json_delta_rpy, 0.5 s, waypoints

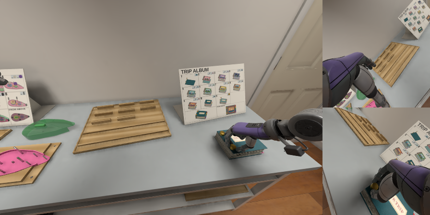R 502 -232 60, 0 -1 -100, 67 74 -1, 16, tips 16 34 122, 23 66 125, 6 63 124, -10 40 63. L 290 380 362, 0 0 -100, -100 0 0, 96, tips 15 12 123, 21 -106 124, 4 -106 125, -13 -107 122. Base. Head 9 36. Camera 189 14 451, 79 13 -59, 16 -99 0

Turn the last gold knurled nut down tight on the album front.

{"right": {"position": {"x": 1.0, "y": 0.3, "z": 0.5}, "rotation": {"roll": 0.6, "pitch": -0.1, "yaw": 47.5}, "grip": 0.19, "thumb": {"thumb_x": -0.6, "thumb_y": -2.0, "thumb_z": 2.6}, "index": {"index_x": 0.1, "index_y": -3.6, "index_z": 1.0}, "middle": {"middle_x": 0.0, "middle_y": -0.3, "middle_z": 1.6}, "ring": {"ring_x": 0.0, "ring_y": 0.2, "ring_z": 2.5}}, "left": {"position": {"x": -0.1, "y": -0.1, "z": 0.0}}, "head": {"pan": -0.1, "tilt": 0.0}}
